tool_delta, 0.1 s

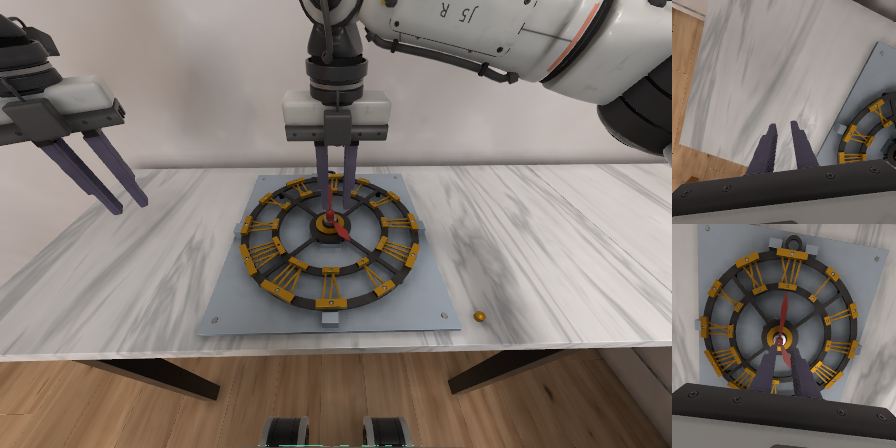R 0 252 302, 0 100 0, 100 0 3, 25. L -340 237 281, 0 100 0, 85 0 52, 25. Base. Head 0 46. Camera 353, 0 72 70, 100 0 0

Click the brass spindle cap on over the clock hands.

R474533489500500500503 L500500500 B500500500 E500500
